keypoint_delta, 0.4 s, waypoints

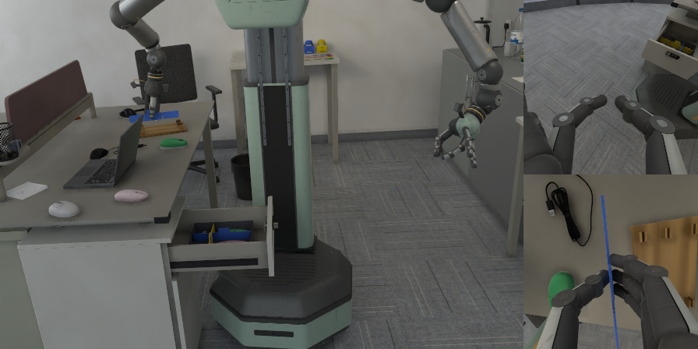R -500 593 2207, -21 98 -5, -20 1 98, 0, tips 0 -8 144, 23 6 146, 0 6 147, -23 6 146. L 503 585 1524, -71 57 -42, -51 0 86, 10, tips 0 15 145, 23 -102 129, 0 -12 147, -23 -101 131. Base. Camera 912, -2 38 93, 100 6 0

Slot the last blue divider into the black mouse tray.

R535497392494501527511500526t500522487i500488495m500486493r500489495 L500500499497500505502500497t500500500i500500500m500500500r500498498
